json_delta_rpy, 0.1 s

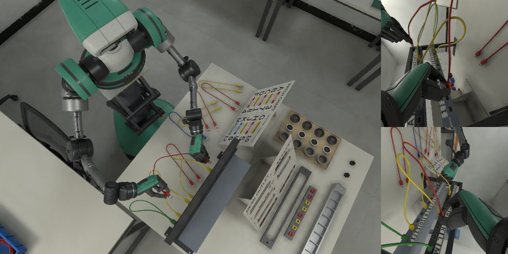R 661 -251 297, 79 21 -58, -25 97 1, 2, tips 16 34 125, 16 57 126, 6 45 62, -10 43 56, -22 42 50. L 665 -12 192, 80 11 -59, -16 99 -3, 2, tips 16 -36 125, 15 -60 126, 7 -45 63, -10 -43 56, -22 -42 51. Base. Camera 807 -250 1310, -26 25 -93, 70 71 0

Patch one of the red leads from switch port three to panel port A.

{"right": {"position": {"x": -0.2, "y": -0.4, "z": -0.2}, "grip": 0.00}, "left": {"position": {"x": 4.5, "y": -4.5, "z": 1.6}, "grip": 0.01}}
